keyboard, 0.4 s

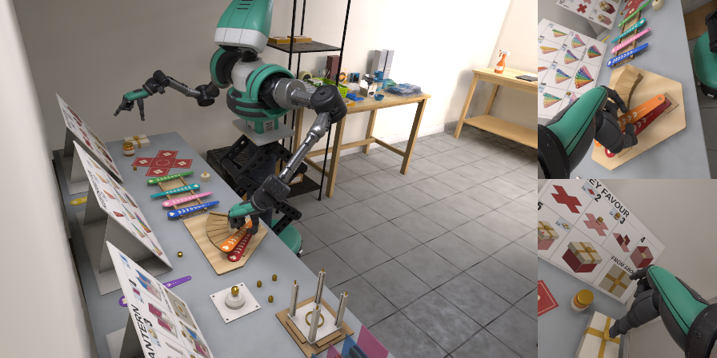R -594 586 1553, -28 95 -11, -84 -30 -45, 72, tips 15 -12 123, 15 106 124, 6 44 75, -10 40 67, -21 39 59. L -42 711 912, -3 100 -7, 90 -1 -44, 13, tips 17 -27 107, 18 -65 109, 6 -45 62, -10 -43 56, -22 -42 51. Base. Camera 747, 3 49 87, 100 -6 0

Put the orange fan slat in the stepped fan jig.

R> x1 L> f2 k1 x13
